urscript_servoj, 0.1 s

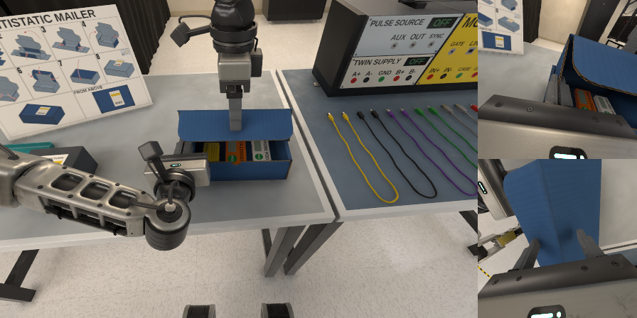R joints 112 10 -106 81 114 -83 -24, 454 0 184, -2 0 -100, 100 2 -2, 73. L joints 70 34 -114 128 -24 -102 109, 449 112 108, 99 4 -14, 5 -100 3, 2. Torso joints 385. Base. Head -1 50. Camera 117 -1 434, 65 -1 -76, -2 -100 0
servoj([1.9467, 0.1737, -1.8454, 1.4153, 1.9871, -1.4479, -0.4258]) # right
rq_move(85) # right
servoj([1.2275, 0.5969, -1.9933, 2.2409, -0.4182, -1.7865, 1.9111]) # left
rq_move(249) # left
set_torso([0.385])
set_base([0.000, 0.000, 0.0000])
set_head([-0.0174, 0.8689])

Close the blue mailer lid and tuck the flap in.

servoj([1.9404, 0.1872, -1.8650, 1.4683, 1.9342, -1.3895, -0.3841]) # right
rq_move(112) # right
servoj([1.2299, 0.5964, -1.9898, 2.2455, -0.4128, -1.7889, 1.9061]) # left
rq_move(255) # left
set_base([0.000, 0.000, -0.0001])
